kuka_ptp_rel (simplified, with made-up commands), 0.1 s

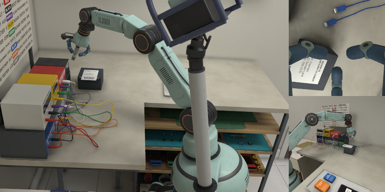R joints 21 27 55 8 62 53, 647 -220 1014, 40 -9 -91, 22 -96 19, 33, tips 0 -24 133, 21 12 132, -21 12 132. Torso joints 114. Base. Camera -117 1117 1683, 24 -83 -51, -95 -31 6

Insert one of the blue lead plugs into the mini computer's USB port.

PTP_REL {A1 -1.22, A2 3.16, A3 -2.80, A4 -1.74, A5 -0.10, A6 2.67}
